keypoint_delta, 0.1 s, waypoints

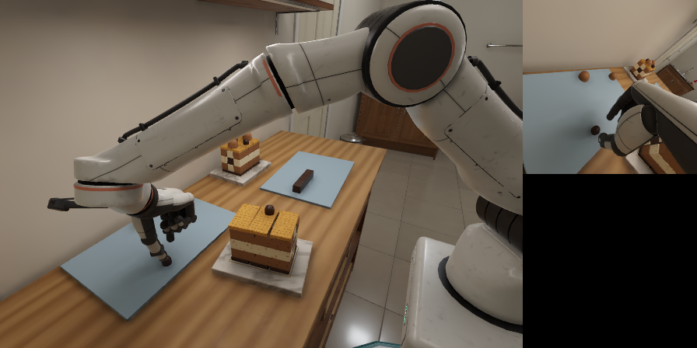R -232 437 465, 3 100 2, 3 -2 100, 19, tips 21 38 177, 22 95 178, 8 62 105, -14 57 94, -30 55 85. Base. Camera 509, 0 47 88, 100 1 0

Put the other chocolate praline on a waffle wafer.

R496506500496500504496500496t500500500i500501501m500500500r500500500l500500500 B500500500
